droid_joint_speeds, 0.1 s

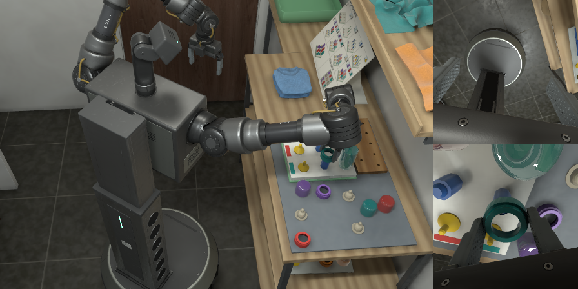R joints -21 118 6 113 -64 17 -32, 382 -545 123, -1 0 -100, -41 -91 0, 53. L joints 152 -4 -123 110 -31 46 -149, 387 -8 286, 0 0 -100, 0 -100 0, 110. Torso joints 673. Base. Camera -781 -737 1458, 56 32 -76, 52 -85 2

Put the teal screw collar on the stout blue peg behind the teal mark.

[-0.01, 0.02, 0.01, 0.02, 0.01, 0.00, 0.03, 0.57, 0.00, 0.02, -0.01, 0.02, 0.00, -0.01, -0.01, 0.00, 0.000, 0.000, 0.000, 0.00]
